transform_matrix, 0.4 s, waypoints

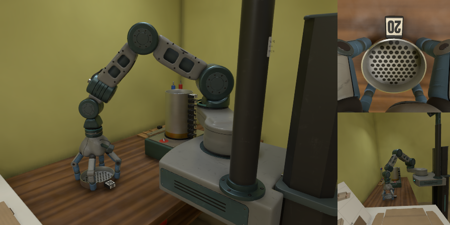R 489 167 24, 0 0 -100, 70 71 0, 120, tips 0 -69 157, 69 0 157, 0 70 158, -70 0 158. Base. Camera -235 576 478, 65 -72 -26, -74 -67 0
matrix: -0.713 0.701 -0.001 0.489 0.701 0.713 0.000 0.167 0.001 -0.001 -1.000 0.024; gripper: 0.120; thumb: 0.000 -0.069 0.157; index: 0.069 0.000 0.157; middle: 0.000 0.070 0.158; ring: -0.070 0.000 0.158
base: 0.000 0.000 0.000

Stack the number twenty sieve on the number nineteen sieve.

matrix: -0.713 0.701 -0.001 0.489 0.701 0.713 0.000 0.164 0.001 -0.001 -1.000 0.052; gripper: 0.102; thumb: 0.000 -0.052 0.157; index: 0.042 0.000 0.156; middle: 0.000 0.042 0.157; ring: -0.043 0.000 0.157
